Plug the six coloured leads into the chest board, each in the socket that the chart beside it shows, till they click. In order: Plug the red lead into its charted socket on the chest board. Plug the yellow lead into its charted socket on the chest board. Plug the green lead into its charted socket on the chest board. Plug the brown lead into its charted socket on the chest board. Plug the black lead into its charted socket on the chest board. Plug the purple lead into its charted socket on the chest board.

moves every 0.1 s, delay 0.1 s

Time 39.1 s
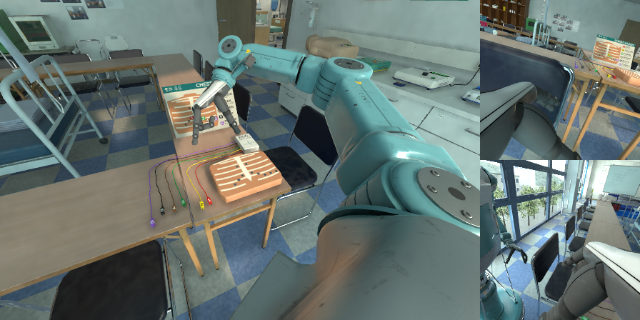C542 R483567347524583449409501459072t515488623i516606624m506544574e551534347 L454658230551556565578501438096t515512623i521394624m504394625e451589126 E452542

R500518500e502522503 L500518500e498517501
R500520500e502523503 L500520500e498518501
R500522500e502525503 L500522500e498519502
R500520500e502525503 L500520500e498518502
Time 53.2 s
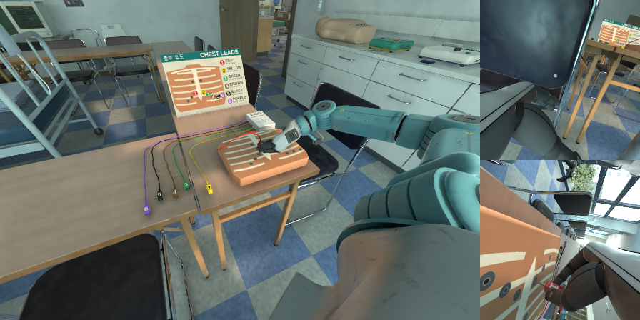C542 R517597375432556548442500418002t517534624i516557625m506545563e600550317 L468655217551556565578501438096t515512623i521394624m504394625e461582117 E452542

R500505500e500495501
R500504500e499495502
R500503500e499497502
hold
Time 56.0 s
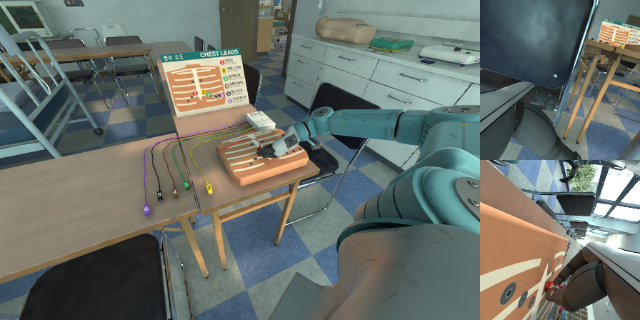C542 R517602374432556548442500418002t517535624i516557625m507546561e599546319 L468654217551556565578501438096t515512623i521394624m504394625e461582117 E452542

Rt501508498i501493498
R501499499t500499500i499501500
Rt500499500i500502500m500501500
R501499499t500498500i500502500
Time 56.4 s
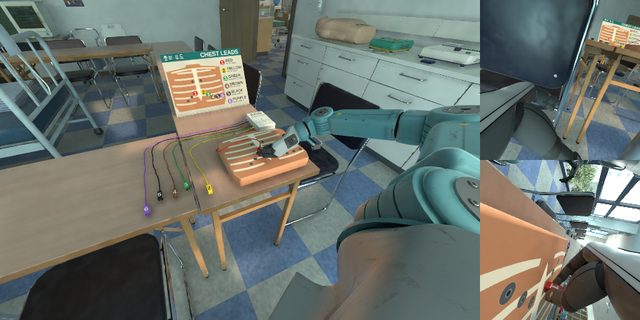C542 R517602374432556548442500418004t517533624i516558625m507545561e599546319 L468654217551556565578501438096t515512623i521394624m504394625e461582117 E452542

R505496497t500498500i500502500
R509491494t499495500i499504500m500499502
R511482492499500499500t499494500i499506500m500499503
R511474492497501497500t499496500m500499506
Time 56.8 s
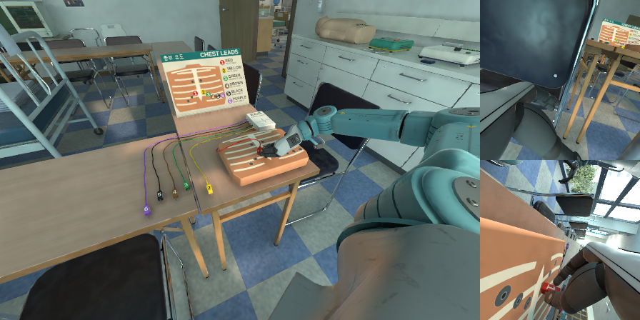C542 R519600373432556548442500418007t517531624i516561625m507546561e601547317 L468655217551556565578501438096t515512623i521394624m504394625e461582117 E452542

R508472494493503494500m500499508
R504473496489504492500t499500500m500499504
R496477495486505491500m500500502
R489480494485505489500m500500502
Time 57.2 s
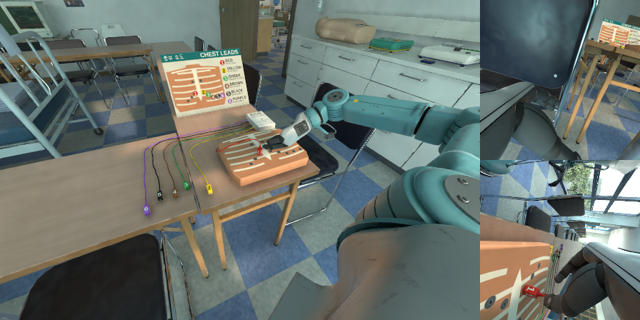C542 R523590370437564545440498420014t516527624i515566625m507544569e604544313 L468655217551556565578501438096t515512623i521394624m504394625e461582117 E452542

R483485492485505489500
R480491491485506489500
R478495491485506489500m500500502
R477497491485505489500
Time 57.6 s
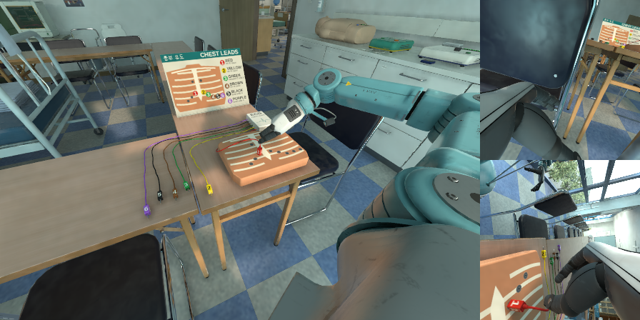C542 R517583366454583532432490428014t515527624i515567625m507544571e600541318 L468655217551556565578501438096t515512623i521394624m504394625e461582117 E452542

R477499492485505489500m499500502
R478500492485506489500m499500502
R478502492486506488500
R477502492486506488500
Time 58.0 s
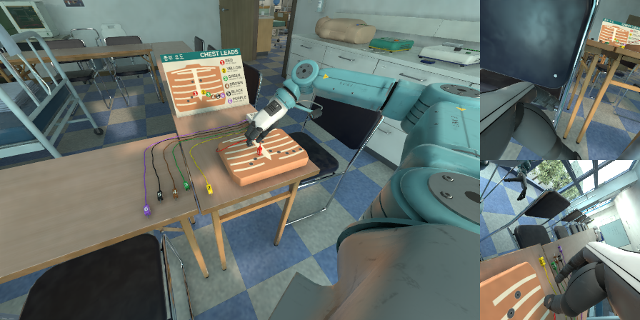C542 R508583362471594515424487436014t515527624i515567625m506544573e592540327 L468655217551556565578501438096t515512623i521394624m504394625e461582117 E452542

R477503492485506489500m500500501
R478505492485505489500
R479507493485505489500e472498516
R479508493486506489500
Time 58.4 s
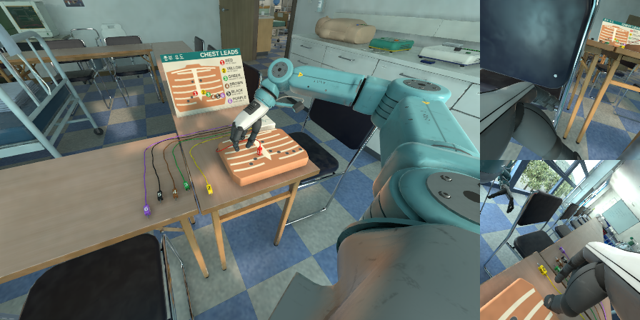C542 R499584358488599496417488445014t515527624i515567625m506543574e580541335 L468655217551556565578501438096t515512623i521394624m504394625e461582117 E452542

R479509494486506489500
R480511493485506489500
R481513494485506489500
R482514494486505489500
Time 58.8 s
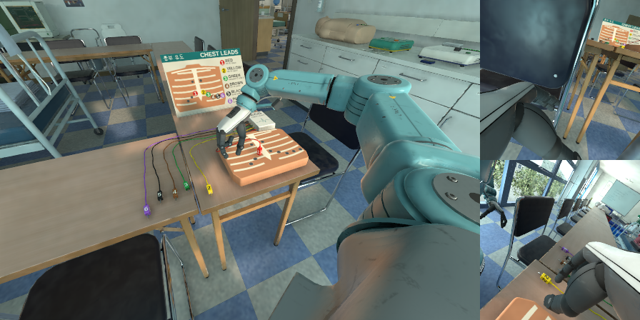C542 R491588354503597474411491455014t515527624i515567625m506543574e568541341 L468655217551556565578501438096t515512623i521394624m504394625e461582117 E452542

R482516494486505489500
R482517494487505490500
R483519494490504492500
R483520494493503494500
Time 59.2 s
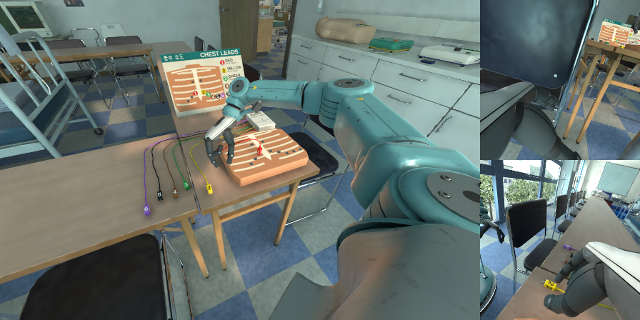C542 R484594351516587454407497463014t515527624i515567625m506543574e554544344 L468655217551556565578501438096t515512623i521394624m504394625e461582117 E452542

R485519494496502497500
R488516494
R493510497
hold
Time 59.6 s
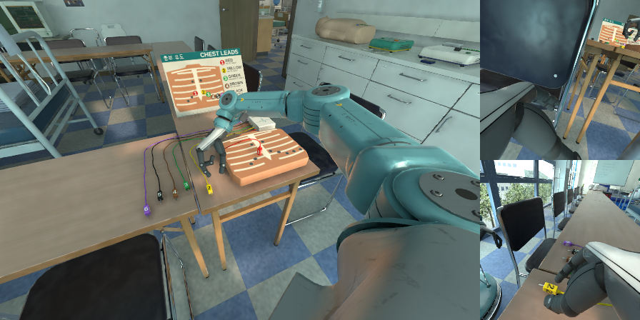C542 R478602348519583447406500466014t515527624i515567625m506543574e546548345 L468655217551556565578501438096t515512623i521394624m504394625e461582117 E452542

hold
hold
R495506495
R490512490500499500500
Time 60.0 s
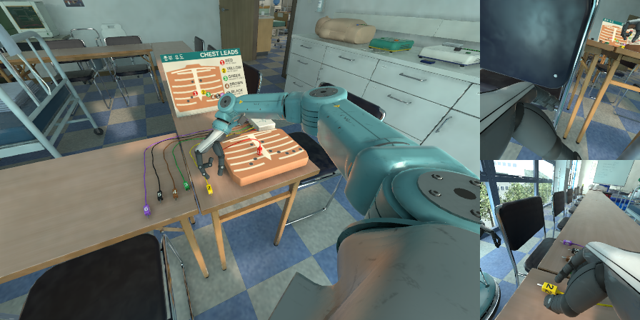C542 R477603348519583447406500466014t515527624i515567625m506543574e546548345 L468655217551556565578501438096t515512623i521394624m504394625e461582117 E452542

R490517488
R493518490500499500500
R497516493
R499512496t500503500i500497500
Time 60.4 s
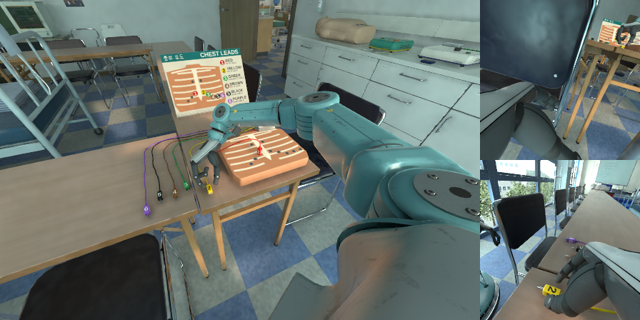C542 R473610343520583448406500465014t515527624i515567625m506543574e543551344 L468655217551556565578501438096t515512623i521394624m504394625e461582117 E452542

R500507498500500500500t500506500i500495500
R500504499i500495500
R500502500t500505500i500495500
Rt500505499i501494499
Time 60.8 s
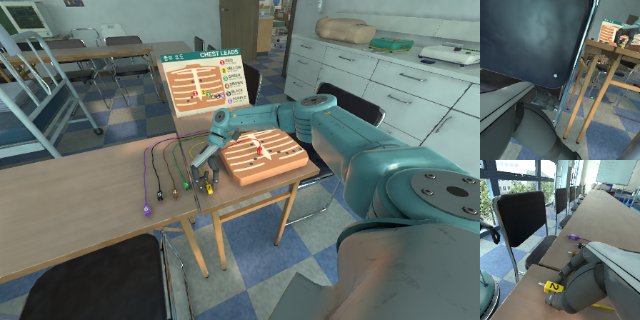C542 R473613343520583448406500465007t516531625i515562626m506543574e542553344 L468655217551556565578501438096t515512623i521394624m504394625e461582117 E452542

Rt501515495i503485495m500500497
Rt502527489i505474488
Rt503529487i505472486m500500497
Rt501521492i503479491m500500497
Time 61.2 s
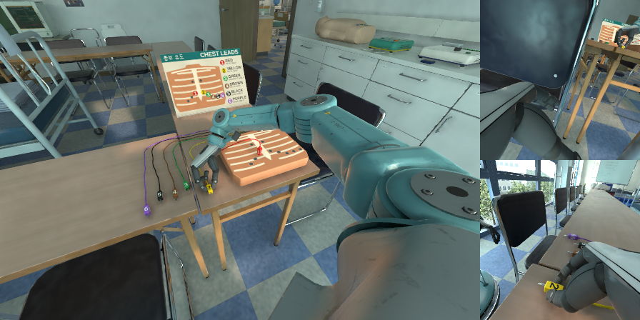C542 R473613343520583448406500465001t516535624i516558625m506544572e542553344 L468655217551556565578501438096t515512623i521394624m504394625e461582117 E452542

Rt501517494i503483493m500500497
Rm500500497
Rt502517494m500500497
hold
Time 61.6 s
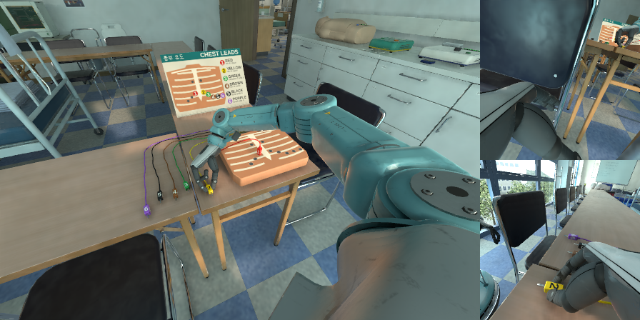C542 R473613343520583448406500465001t515535624i518558625m506544569e542553344 L468655217551556565578501438096t515512623i521394624m504394625e461582117 E452542

R500499500m500500497
R502491501
R503482502501500500500t503517494m500500497
R504473502504501502500
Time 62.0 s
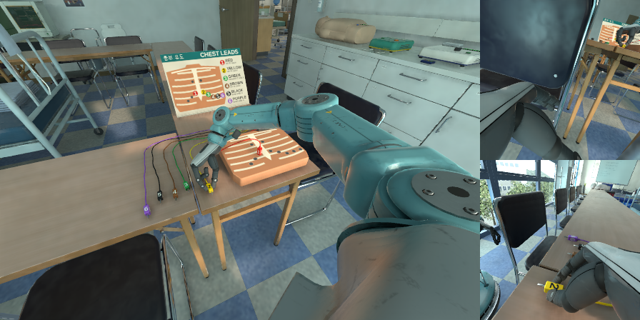C542 R473611343520583448406500465001t515535624i517558625m506544565e543552344 L468655217551556565578501438096t515512623i521394624m504394625e461582117 E452542

R505467502507501504500
R506466502511501506500m500501499
R507469502514501508500
R509471503515501509500
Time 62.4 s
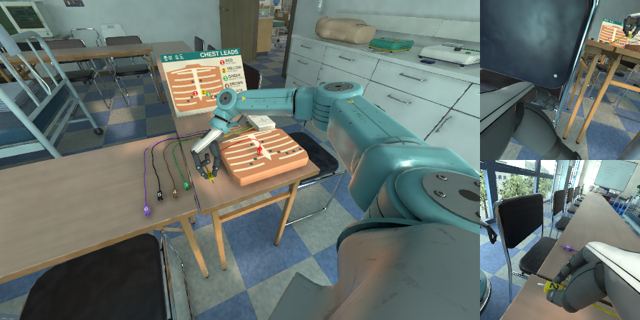C542 R475598344513590459406498466001t516535624i517558625m506544563e552545344 L468655217551556565578501438096t515512623i521394624m504394625e461582117 E452542

R512472505515501509500
R515475507516500509500
R519479509516499510500
R522484511516498510500
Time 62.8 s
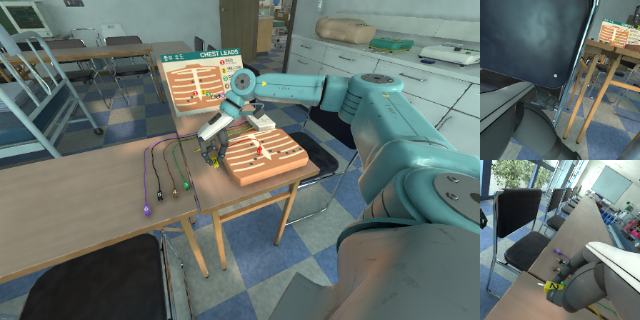C542 R481587347500598482406494465001t516535624i517558625m506545563e566540341 L468655217551556565578501438096t515512623i521394624m504394625e461582117 E452542

R523488513515497510500
R524493514515496509500
R525496514516495509500t504517493
R526499514516495510500
